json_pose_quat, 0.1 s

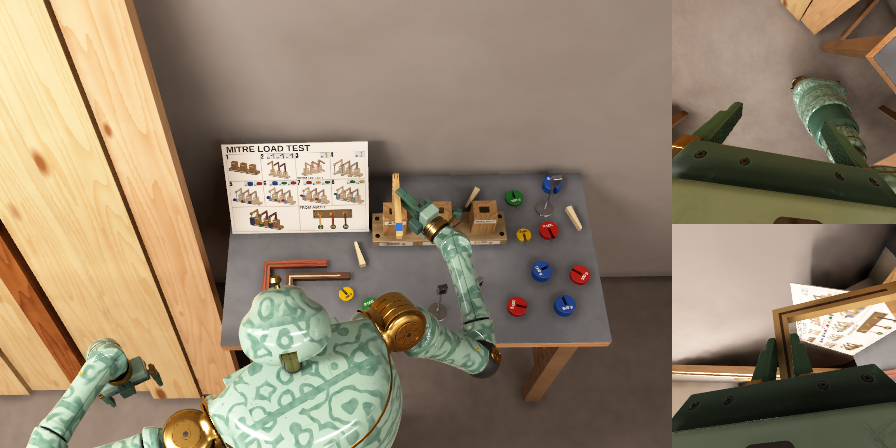R 404 -489 300, 99 17 -1, -1 0 -100, 19. L 306 340 224, -7 0 -100, -9 -100 0, 110. Base. Camera -419 96 1961, 44 -21 -87, -50 -87 -5
{"right": {"position": [0.404, -0.489, 0.300], "rotation": [0.538, -0.543, 0.457, -0.454], "gripper": 0.019}, "left": {"position": [0.306, 0.340, 0.224], "rotation": [0.000, 0.998, -0.043, -0.037], "gripper": 0.110}, "base": [0.000, 0.000, 0.000]}

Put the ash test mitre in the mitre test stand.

{"right": {"position": [0.405, -0.489, 0.296], "rotation": [0.538, -0.543, 0.458, -0.454], "gripper": 0.000}}
